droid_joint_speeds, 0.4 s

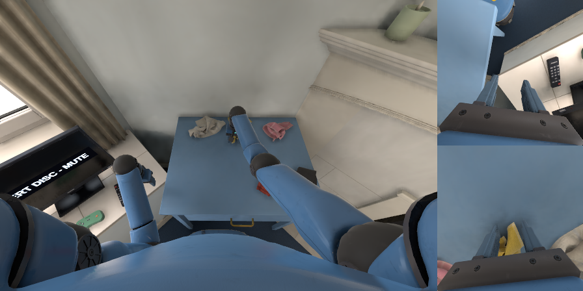R joints -12 42 44 0 -85 20, 656 -90 204, 2 0 -100, 12 99 0, 46. L joints 23 -5 119 0 -110 -17, 379 342 237, 6 3 -100, -10 99 3, 50. Torso joints 671. Base. Head 0 56. Camera 102 0 979, 56 0 -83, 0 -100 0

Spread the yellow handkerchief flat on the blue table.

[0.00, 0.12, -0.31, 0.01, 0.15, 0.04, 0.51, 0.00, 0.00, 0.00, 0.00, 0.00, 0.00, 0.47, 0.000, 0.000, 0.000, 0.000, 0.00, 0.00]
